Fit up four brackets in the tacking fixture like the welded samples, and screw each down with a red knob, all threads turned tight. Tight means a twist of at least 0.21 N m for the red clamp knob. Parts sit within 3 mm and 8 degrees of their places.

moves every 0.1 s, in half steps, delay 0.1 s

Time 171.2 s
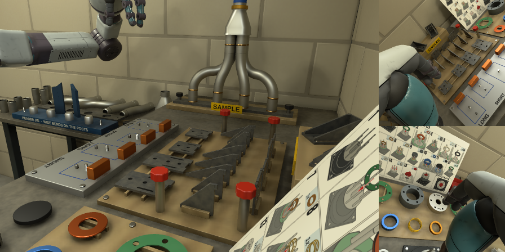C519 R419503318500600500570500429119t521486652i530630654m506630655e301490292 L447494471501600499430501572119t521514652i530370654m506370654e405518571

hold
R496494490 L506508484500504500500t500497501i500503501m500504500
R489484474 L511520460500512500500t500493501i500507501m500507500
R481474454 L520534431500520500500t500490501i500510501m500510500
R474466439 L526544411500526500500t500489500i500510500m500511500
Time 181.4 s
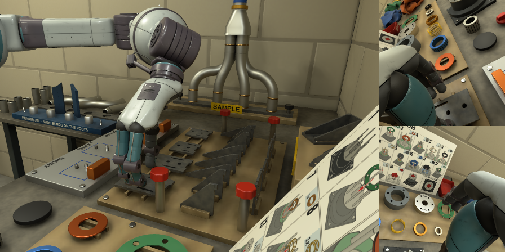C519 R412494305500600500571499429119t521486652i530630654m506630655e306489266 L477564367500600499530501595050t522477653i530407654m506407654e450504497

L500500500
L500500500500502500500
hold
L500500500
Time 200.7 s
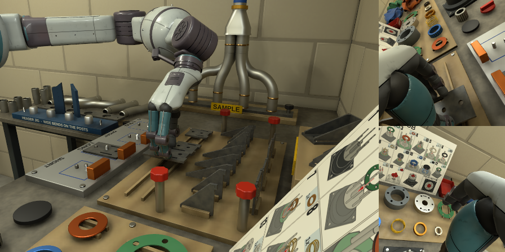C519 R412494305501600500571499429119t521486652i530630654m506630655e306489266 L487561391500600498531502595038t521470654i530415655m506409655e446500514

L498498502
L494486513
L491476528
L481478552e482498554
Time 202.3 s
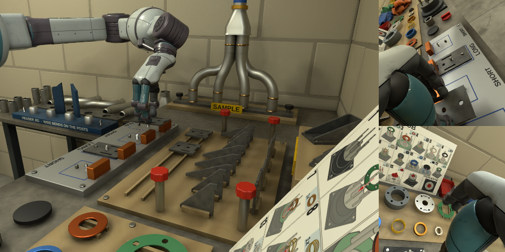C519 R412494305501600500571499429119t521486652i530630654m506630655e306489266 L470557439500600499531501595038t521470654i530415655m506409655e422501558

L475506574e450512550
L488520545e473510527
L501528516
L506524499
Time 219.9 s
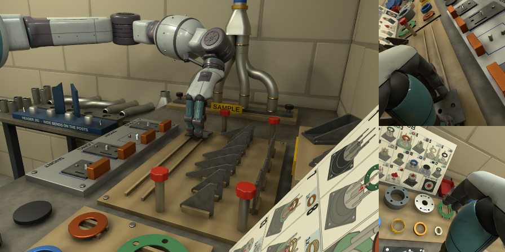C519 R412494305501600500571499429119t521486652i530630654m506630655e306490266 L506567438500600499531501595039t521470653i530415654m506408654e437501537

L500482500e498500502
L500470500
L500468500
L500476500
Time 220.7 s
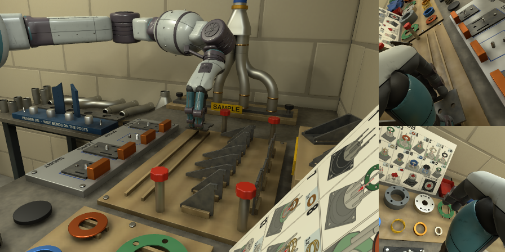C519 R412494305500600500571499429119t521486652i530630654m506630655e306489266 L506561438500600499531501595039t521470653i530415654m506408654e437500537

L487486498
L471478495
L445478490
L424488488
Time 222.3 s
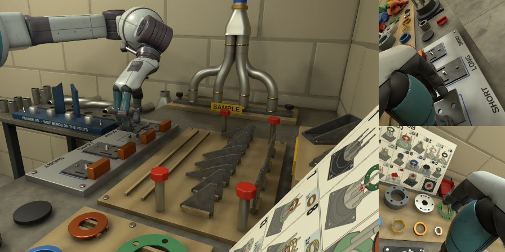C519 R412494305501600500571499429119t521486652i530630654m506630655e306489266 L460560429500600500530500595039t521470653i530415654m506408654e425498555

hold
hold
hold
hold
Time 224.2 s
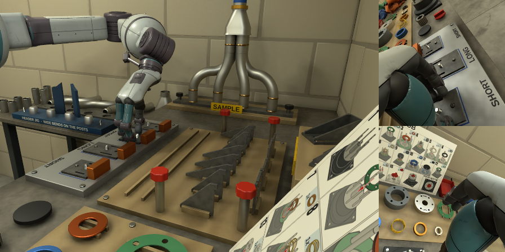C519 R412494305500600500571499429119t521486652i530630654m506630655e306489266 L461567429499600500530500595039t521470653i530414654m506408654e426499553

Lt500508500i500493500m500498500
Lt500506500i500498500m500499500
Lt500504500
L502498500t500501500
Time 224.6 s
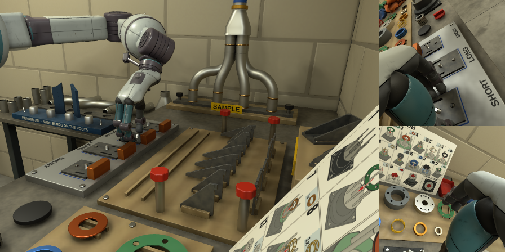C519 R412494305500600500571499429119t521486652i530630654m506630655e306489266 L461567429499600500530500595051t521478653i530406654m506407654e426499553

L502488500t500499500e497504505
L500476500t500498500
L500470500
L500470500
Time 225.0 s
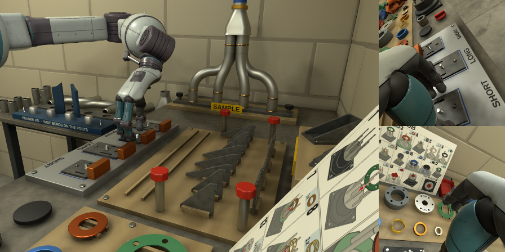C519 R412494305500600500571499429119t521486652i530630654m506630655e306489266 L461565429499600500530500595052t521478653i530407654m506407654e426500554

L500482500
hold
hold
hold
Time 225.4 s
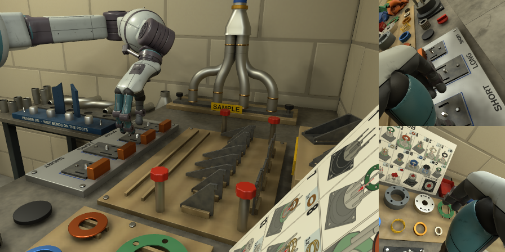C519 R412494305500600500571499429119t521486652i530630654m506630655e306489266 L461561429500600500530500595051t521478653i530407654m506407654e426498554

L517492481498488500500t500497500i500503500m500503500
L535484461498478500500t500494500i500506500m500507500
L550476442498468498500t500491500i500509500m500509500
L559474434497464496500t500489500i500510500m500511500
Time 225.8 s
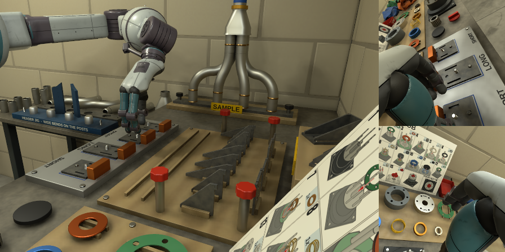C519 R412494305500600499571499429119t521486652i530630654m506630655e306489266 L466559424499600499521501598042t521474653i530411654m506411654e427497552

L562472428495460497500t500490500i500511500m500511500e527478456
L564470427495458497500t500491500i500506500m500505500e526478454
L562472430495458495500t500498500i500504500m500504500
L564470429495460495500t500498500i500503500m500503500
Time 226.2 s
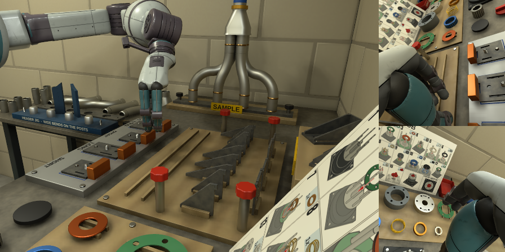C519 R412494305500600500571499429119t521486652i530630654m506630655e306489266 L478553409501600497492503600020t522462653i530422654m506422654e433492542

L562472428495460495500t500501500i500501500m500501500
L564472427495460495500t500495499i500503499m500501499
L564470427495460495500t500498500i500501500m500501500e522464433
L564470427495460495500e521464427
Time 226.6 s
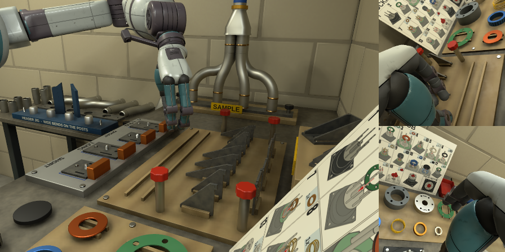C519 R412494305500600500571499429119t521486652i530630654m506630655e306489266 L491548395504600494465507594015t522460653i530425654m506424654e438484529

L564470427495458495500t500496499i500503500m500502500e520464421
L564470427495458495500t500501500i500499500m499500500
L562472428497458494500t500500501i500499500m500499500
L560472430497460494500
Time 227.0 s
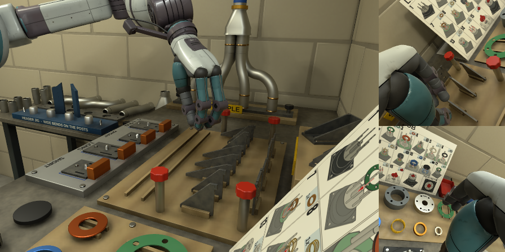C519 R412494305500600499571499429119t521486652i530630654m506630655e306489266 L504542380507600493440510580013t522459653i530426654m506425654e443477513

L552476440497466494500
L542480452497474494500e507488438
L535484459497478494500e513520451
L530488462497480496500e526576463
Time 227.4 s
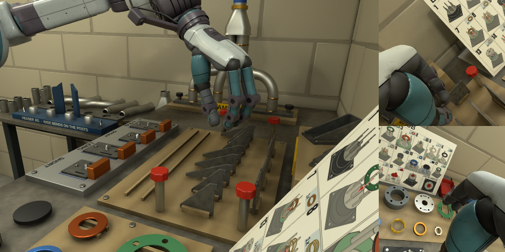C519 R412494305500600500571499429119t521486652i530630654m506630655e306489266 L514537368510599493425512565014t522459654i530425654m506424654e445472497

L523496469500484498500e532624474
Re500502500 L520502486500488498500e524620485
Le511570496
L505500503
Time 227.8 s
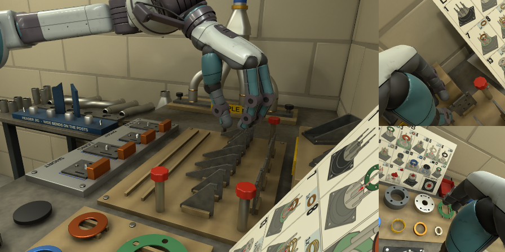C519 R413494305500600500571499429119t521486652i530630654m506630655e306490266 L519536363512599493419514556014t522459654i530425654m506424654e450491490

hold
hold
hold
hold
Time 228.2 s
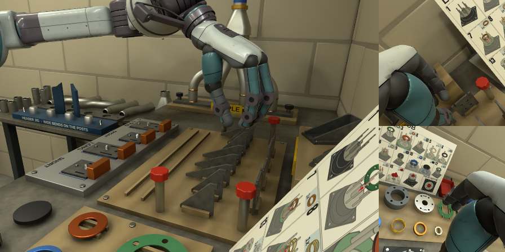C519 R412494305501600500571499429119t521486652i530630654m506630655e306489266 L519535364513599493419514556014t522459654i530425654m506424654e450493491

hold
hold
hold
hold
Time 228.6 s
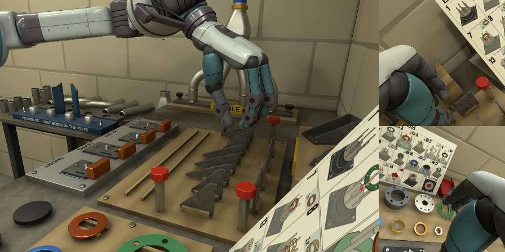C519 R412494305500600500571499429119t521486652i530630654m506630655e306489266 L519536364513599493419514556014t522459654i530425654m506424654e450493491

L516508521500498500500
L533518545498494500500
L549528568498490500500e496520545
L557532579498490500500e498524543
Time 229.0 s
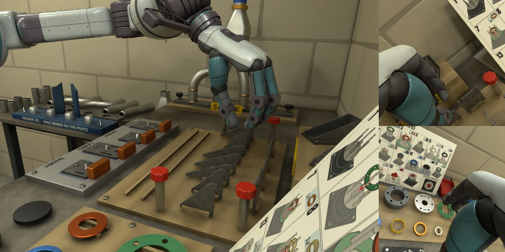C519 R412494305501600500571499429119t521486652i530630654m506630655e306489266 L525539371513599493417515553014t522459654i530425654m506424654e450495496

L562534584500490500500e496524543
L562530584498488498500e494520546
L560532584498488498500e495518540
L560538584500488500500e493518538
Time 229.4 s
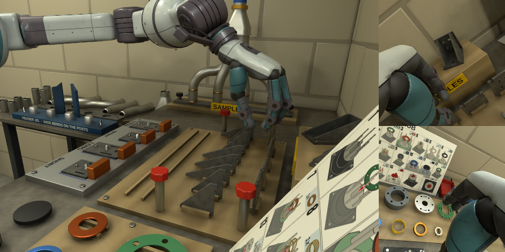C519 R412494305500600500571499429119t521486652i530630654m506630655e306489266 L536545386514599493413515547014t522459654i530425654m506424654e449498503

L564530582500490498500
L560538582500490498500e493496530
L552542570498490498500
L536548552
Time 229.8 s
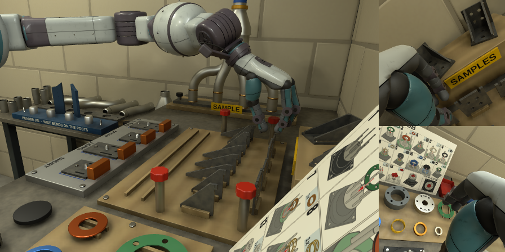C519 R413494305500600500571499429119t521486652i530630654m506630655e306489266 L548552403515599493410516541014t522459654i530425654m506424654e448501510

L520552529500496500500
L508542509
L500524498
hold
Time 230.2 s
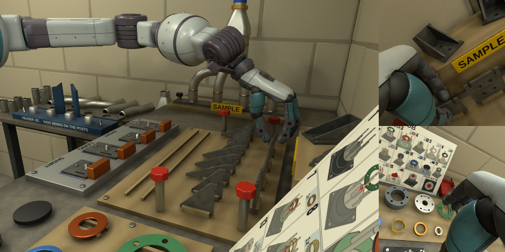C519 R412494305500600500571499429119t521486652i530630654m506630655e306489266 L552561408514599493409516538014t522459654i530425654m506424654e447503512

L500498500
hold
Lt500497499i500501500m500501500
Lt500493499i500504500m500505500
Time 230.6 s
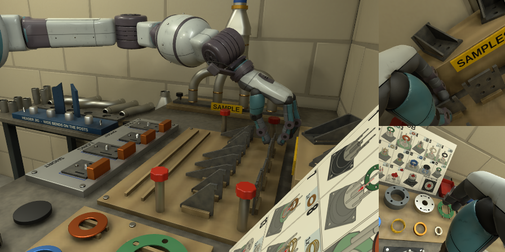C519 R412494305500600500571499429119t521486652i530630654m506630655e306489266 L552561408515599493409516538014t522459654i530425654m506424654e447503512

hold
Lt500496500i500504500m500505500
Lt500497500i500504500m500505500
Lt500497500i500504500m500505500
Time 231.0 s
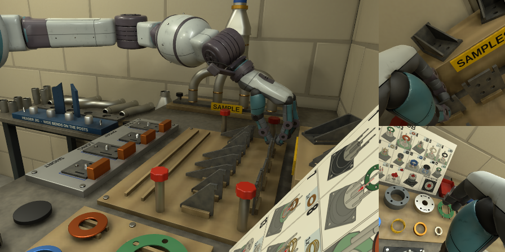C519 R412494305500600500571499429119t521486652i530630654m506630655e306489266 L552561408515599493409516538003t522453653i530429654m506430655e447503512

Lt500502500i500505500m500500499
Lt500499500i500501500m500501500
Lt501490497i500505498m500504499
Lt502479493i499509496m500507498
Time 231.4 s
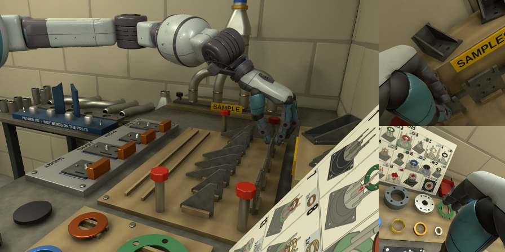C519 R412494305500600500571499429119t521486652i530630654m506630655e306489266 L552561408515599493409516538002t522454654i530432655m506431655e447503512

L500498500t503475490i499514494m500509496
L500486500
L500470500t503476490i500515494m501509495
L500458500
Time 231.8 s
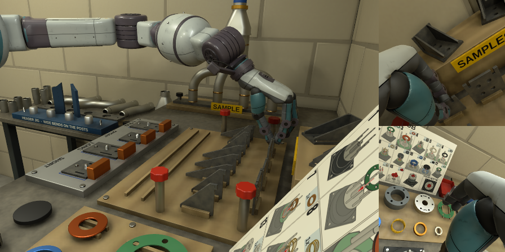C519 R413494305500600500571499429119t521486652i530630654m506630655e306489266 L552560408515599494409516538000t522451653i529433654m505432655e447503512

L500456500
L500470500
hold
hold
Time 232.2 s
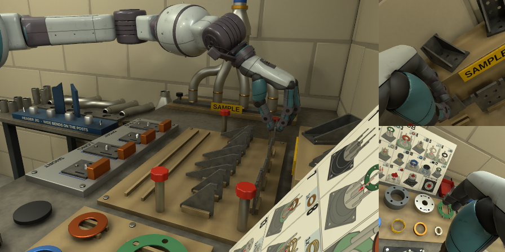C519 R412494305501600500571499429119t521486652i530630654m506630655e306489266 L552553408515599493409516538000t522451653i530433654m506433654e447499512

hold
L494472503e496494509
L481448510e493486520
L454444525e483480550
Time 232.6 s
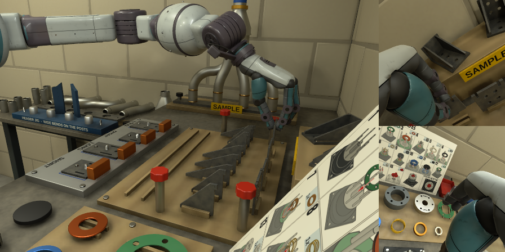C519 R413494305500600500571499429119t521486652i530630654m506630655e306489266 L551550408515599493409516538000t522451653i530433654m506433654e447499512

L426468542e473488576
L410480553e466490590
Re496492501 L403494557e460496593
L401500557500502502500e458498591
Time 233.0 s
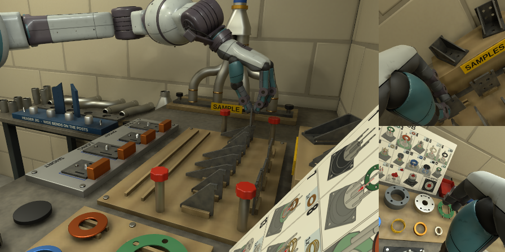C519 R413494305501600500571499429119t521486652i530630654m506630655e306489266 L536543417516599493409517538000t522451653i530433654m506433654e442496526

L400506555501502504500e454508584
L402500555e454506584
Re504506499 L400500555e449504578
L399500557e447506577
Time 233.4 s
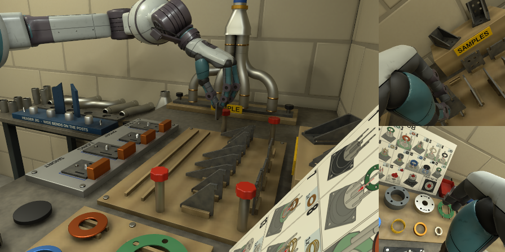C519 R412494305501600500571499429119t521486652i530630654m506630655e305488266 L516544428515599493409517539000t522451653i530433654m506433654e433497544

L398500555501502504500e446508571
L400502555e442510572
L400502555e440514570
L403504557501500504500
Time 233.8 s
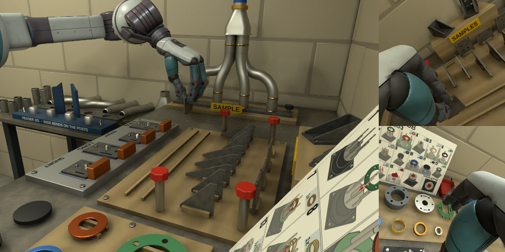C519 R412494305500600500571499429119t521486652i530630654m506630655e306489266 L496544439515599493410516540000t522451653i530433654m506433654e421499559

L406512554
L428538540
L454564525
L483568509
